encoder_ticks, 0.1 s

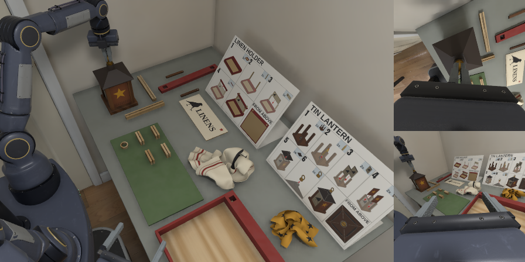R joints 69 -4 0 136 63 86 32, 301 -288 1081, 75 63 -18, 64 -77 -5, 110. L joints 13 27 -23 65 -7 78 -147, 471 499 1053, 0 1 -100, 91 -42 0, 4. Torso joints 515. Base. Camera 278 -626 1860, 31 57 -76, 88 -48 0
2838,2001,2047,3593,2769,3021,2417,110,2194,2355,1788,2791,1967,2940,378,4,515,0,0,2048

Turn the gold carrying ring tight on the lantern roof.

2838,2000,2047,3593,2770,3021,2418,110,2207,2353,1812,2799,1951,2932,268,0,515,0,0,2048
